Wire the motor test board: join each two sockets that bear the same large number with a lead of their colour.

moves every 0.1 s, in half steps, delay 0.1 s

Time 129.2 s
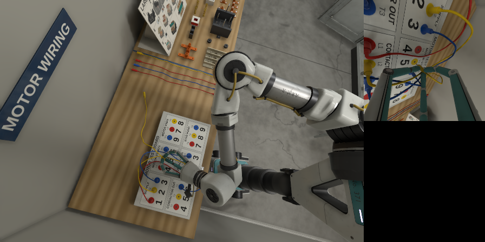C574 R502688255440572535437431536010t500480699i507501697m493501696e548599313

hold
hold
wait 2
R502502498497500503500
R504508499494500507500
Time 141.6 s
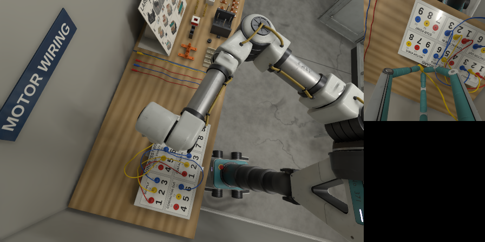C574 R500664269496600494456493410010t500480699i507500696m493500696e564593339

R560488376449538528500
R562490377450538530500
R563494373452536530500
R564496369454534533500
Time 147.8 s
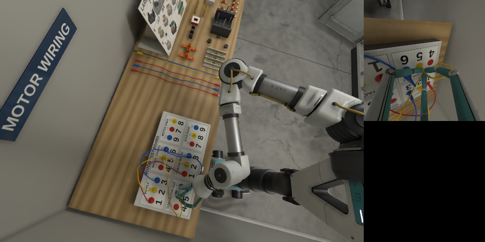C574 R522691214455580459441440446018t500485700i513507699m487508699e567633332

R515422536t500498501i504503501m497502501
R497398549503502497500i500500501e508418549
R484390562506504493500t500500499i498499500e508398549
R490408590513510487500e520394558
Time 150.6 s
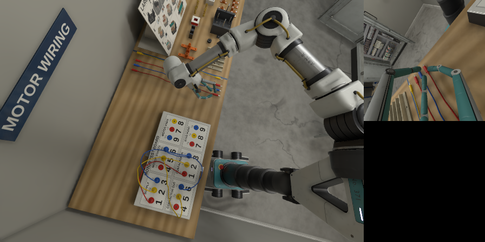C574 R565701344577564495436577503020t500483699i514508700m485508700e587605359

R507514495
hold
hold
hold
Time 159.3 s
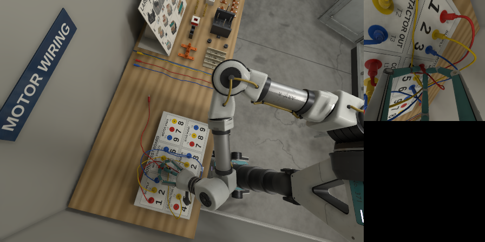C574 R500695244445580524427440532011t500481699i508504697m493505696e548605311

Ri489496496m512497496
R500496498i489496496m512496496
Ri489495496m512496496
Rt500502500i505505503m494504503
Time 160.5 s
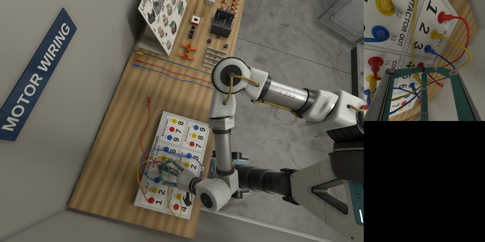C574 R502690243445580524427440532006t500486699i507504698m494503698e547602311

R537398498497490493500t500498501
R523384526495480485500
R500402566494464472500t500499500m498501500e569424630
R481434596492452463500e595438652
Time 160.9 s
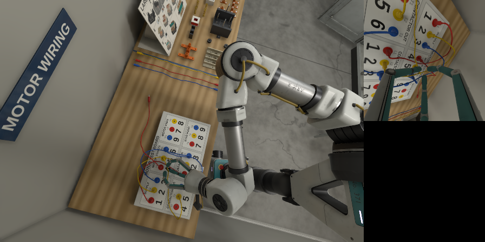C574 R507672248451586515417448522019t500484700i514508700m486508699e553591322

R467464610493442456500e600454639
R462480606494436452500
R460486596501434451500
R460490587505432450500
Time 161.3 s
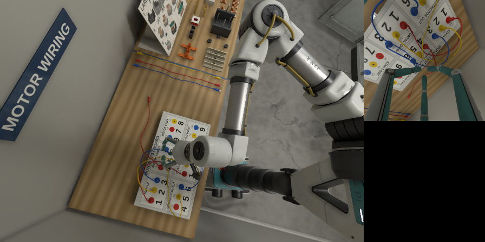C574 R503669264471596499404471495020t500484699i514508700m486508699e568584342

R461492584511432451500
R461494582515432452500
R464496580521432453500
R466500580526432455500
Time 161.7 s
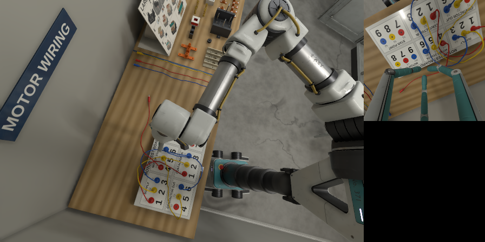C574 R497669279500600500410500456020t500484699i514508700m486508699e565582339

R468504579530432457500e442500421
R468508579535432463500
R468510579538432467500
R471516577541432470500
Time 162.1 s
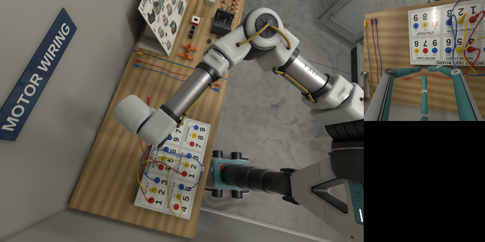C574 R493670294519595523438530427020t500484699i514508700m486508699e556582326

R473522576544432475500
R475530574548432478500e474520451
R477540575549432484500
R482554574550434488500
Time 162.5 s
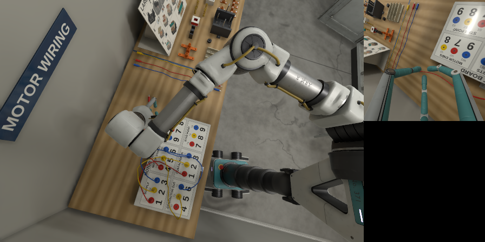C574 R488674310517582554476557421020t500484699i514508700m486508699e551586317

R482578572544440493500
R483602568539448498500
R488614553527464500500e499590506
R493612531516478502500
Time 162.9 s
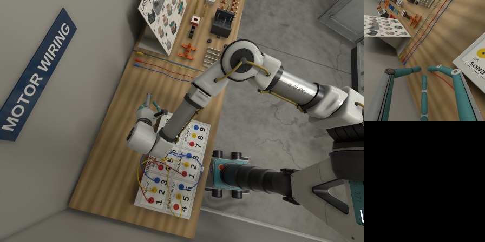C574 R483692324498566575502575434020t500484699i514508700m486508699e549595316

R499590514e500586498
R501562504e506568501
R502534498
R502514498
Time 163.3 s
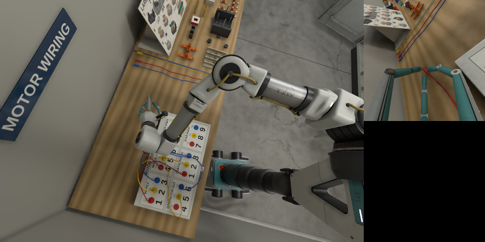C574 R483703326496564576504577436020t500484699i514508700m486508699e550608317

hold
hold
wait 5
R504496499
hold
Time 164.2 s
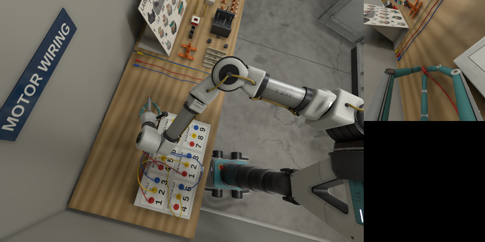C574 R483703326495564576503576436020t500484699i514508700m486508699e550609317

hold
hold
R500500500
R497504503
R492512507
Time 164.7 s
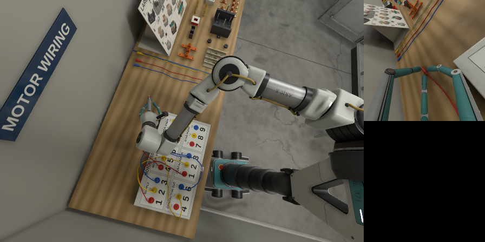C574 R483703326495564576503576436020t500484699i514508700m486508699e550609317

R489518512
R489522514502500500500
R491524512
R494520509
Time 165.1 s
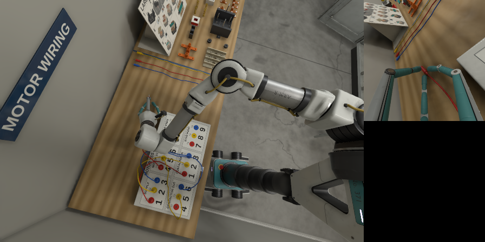C574 R480707329496564577503577436020t500484699i514508700m486508699e550612315

R499516506
R502506502500500500500
Rm499502501
Ri500504501
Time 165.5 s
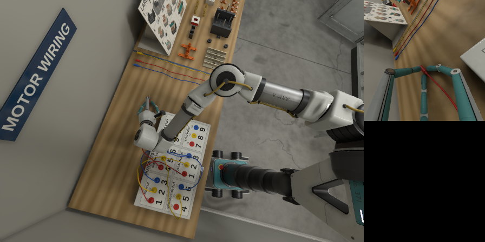C574 R480709329496564577504577436018t500484699i514505699m487506699e550613314

Rm499504502
Ri500505501
Rt500497500i486495497m513495497
Ri478491491m522490491
Rt500497500i482491492m519491491
Ri486497494m516496493
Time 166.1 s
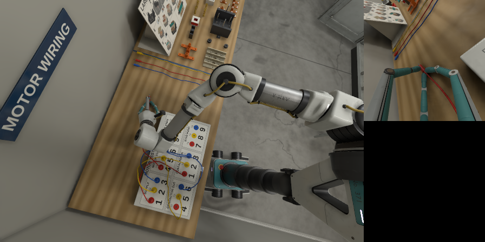C574 R480710330496564577504577436009t500481699i507500697m493500697e550614314

Ri487501496m514501495
hold
hold
hold
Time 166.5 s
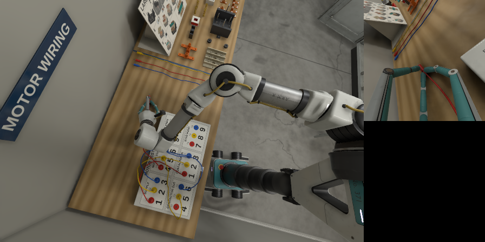C574 R480710330496564577504577436010t500480699i507501697m493501696e550614314

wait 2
R503484497
R503466495
R504436491
R506412483498502500500
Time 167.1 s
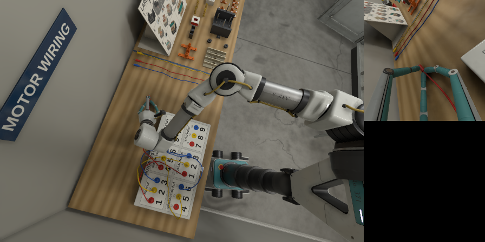C574 R480707329496564577504577436010t500480699i507501697m493501696e550611316

R509386469492504498500e505430524
R514368454486508499500e507418524
R521364433476514499500e508416520
R526372418469520499500e507428514
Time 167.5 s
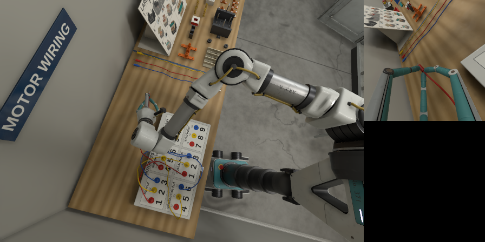C574 R482688324498568573502573432010t500480699i507501697m493501696e551598320

R529388404461524502500e510440512
R534402395454528502500e510452512
R537418389450530505500e514462520
R540428386447532507500e517470524
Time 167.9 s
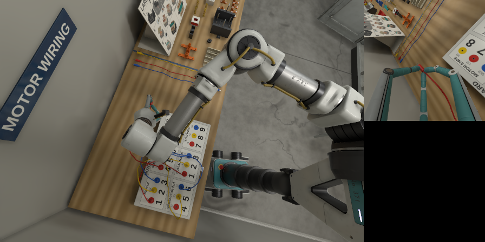C574 R488669304506585551488552415010t500480699i507501697m493501696e553588323

R542444382447532509500e518484529
R543452380446532511500e521490533
R543460379448530515500e526496541
R546466377449530517500e527502543
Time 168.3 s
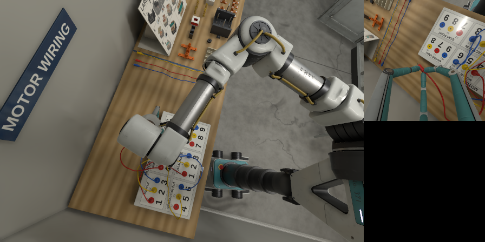C574 R494662284507597525471526408010t500480699i507501697m493501696e557585329

R548472375451532520500e529512545
R551478374451532520500e527518543
R551484374452532524500e531522546
R551488372451530526500e530524541
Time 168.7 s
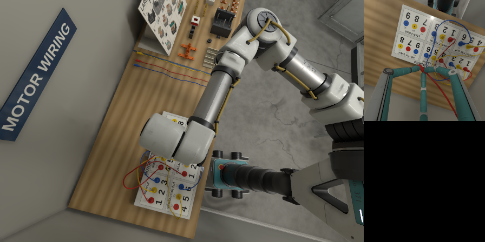C574 R501658261497600496453495412010t500480699i507501697m493501696e562586336

R551492370453530528500e526534539
R551494370454530531500
R552496366458530532500
R555502363460528532500
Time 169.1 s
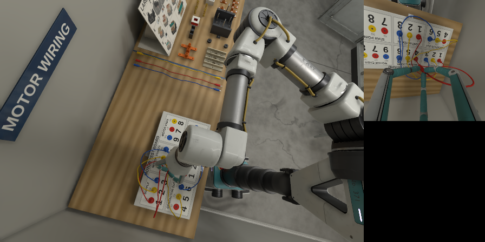C574 R507656237476593472442463427010t500480699i507501697m493501696e564592339

R556508359465524529500
R554520358470520526500
R549546372477516520500
R538576392484512515500e465600425
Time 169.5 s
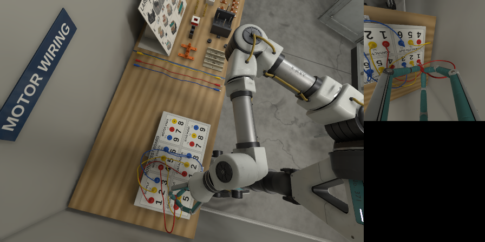C574 R515658213456581460441441445010t500480699i507501697m493501696e557606329

R525606432e488602452
R511622468e509596477
R506616493e522584501
R502596500498500502500e523564507
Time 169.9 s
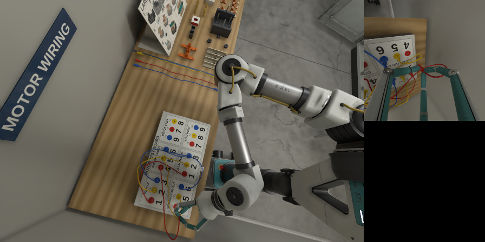C574 R518675201451577459442436450010t500480699i507501697m493501696e556622322

R502566500
R502544500500500502500
R500522500
R500510498
